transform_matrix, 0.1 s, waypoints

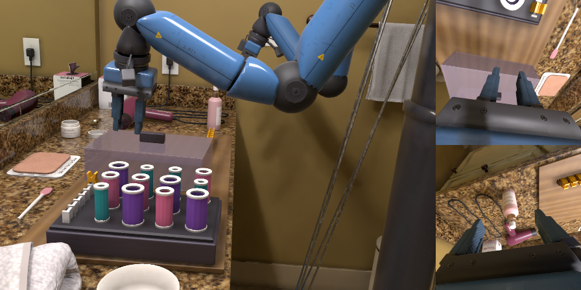R 355 -440 196, 39 -4 -92, 10 99 0, 94. L 574 193 168, 10 -16 -98, 99 0 10, 33. Base. Camera 356 1045 399, 4 -96 -29, -100 -6 6
right matrix: -0.915 0.101 0.390 0.355 0.093 0.995 -0.042 -0.440 -0.392 -0.002 -0.920 0.196; gripper: 0.094
left matrix: 0.017 0.995 0.102 0.574 0.987 0.000 -0.164 0.193 -0.163 0.104 -0.981 0.168; gripper: 0.033
base: 0.000 0.000 0.000

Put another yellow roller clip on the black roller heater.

right matrix: -0.918 0.093 0.386 0.355 0.085 0.996 -0.036 -0.441 -0.387 0.000 -0.922 0.196
left matrix: 0.018 0.995 0.096 0.539 0.987 -0.003 -0.158 0.101 -0.157 0.098 -0.983 0.158
